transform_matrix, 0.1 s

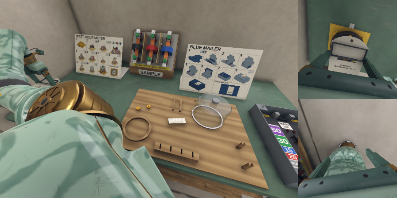R 167 -253 440, -1 0 -100, -63 -78 0, 110. L -105 780 1013, 1 0 -100, 69 -73 0, 99. Base. Head 58 44. Camera 112 70 1368, 38 61 -69, 85 -52 0
right matrix: 0.778 -0.629 -0.009 0.167 -0.629 -0.778 0.002 -0.253 -0.008 0.004 -1.000 0.440; gripper: 0.110
left matrix: 0.727 0.687 0.007 -0.105 0.687 -0.727 0.004 0.780 0.008 0.002 -1.000 1.013; gripper: 0.099
base: 0.000 0.000 0.000
head: 1.019 0.767

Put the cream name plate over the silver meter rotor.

right matrix: 0.778 -0.629 -0.009 0.167 -0.629 -0.778 0.003 -0.253 -0.009 0.004 -1.000 0.440
left matrix: 0.726 0.688 0.008 -0.105 0.688 -0.726 0.005 0.780 0.009 0.002 -1.000 1.003; gripper: 0.089
